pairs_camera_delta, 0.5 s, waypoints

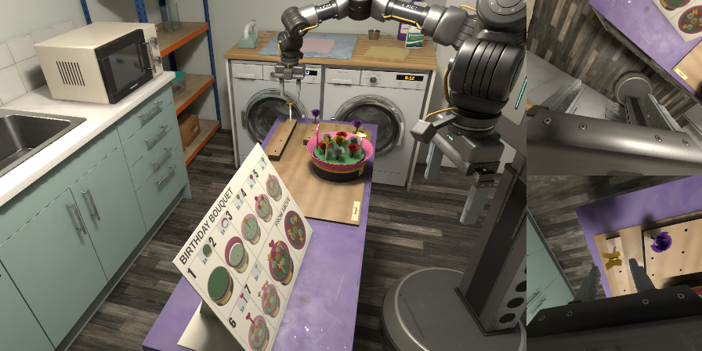R 106 -318 1492, 4 82 56, 96 12 -25, 51. L 308 29 627, 4 82 57, -11 -56 82, 110. Camera 739, -4 -82 -57

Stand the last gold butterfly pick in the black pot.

R: position x=+1 y=+25 z=+20 rotation rx=+0.0 ry=-0.4 rz=-0.2 | L: position x=+0 y=+0 z=+1 rotation rx=+0.0 ry=+0.1 rz=+0.0
